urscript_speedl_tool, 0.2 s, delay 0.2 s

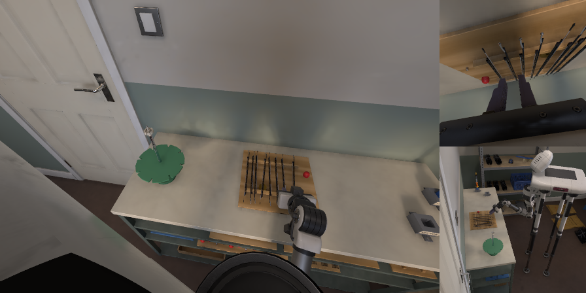R 261 622 345, 12 67 74, -99 0 16, 22. Base. Head 30 47. Camera 702, 0 73 68, 100 0 0

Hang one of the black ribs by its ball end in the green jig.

speedl(in_tool([0.017, -0.007, 0.089, 0.02, 0.00, 0.02]), a=5)
rq_move(205)
set_base([0.000, 0.000, 0.00])
set_head([0.00, 0.00])
